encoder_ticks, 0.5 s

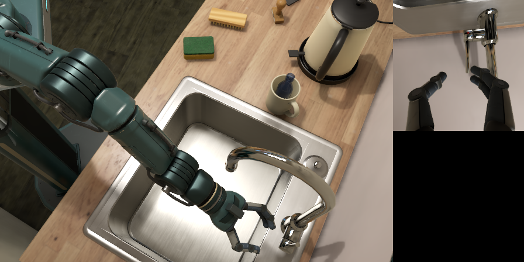R joints 67 -21 67 71 -7 -18 -83, 539 -560 1069, 63 -60 -50, 70 71 2, 41, tips 0 -28 122, 10 27 123, -10 27 123. Torso joints 850. Camera 393 -616 1790, 9 40 -91, 98 -22 0
2815,1806,2807,2859,1970,1842,1102,41,0,-28,122,10,27,123,-10,27,123,850

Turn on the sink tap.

2829,1815,3029,2622,1798,1651,1205,41,0,-28,122,10,27,123,-10,27,123,850
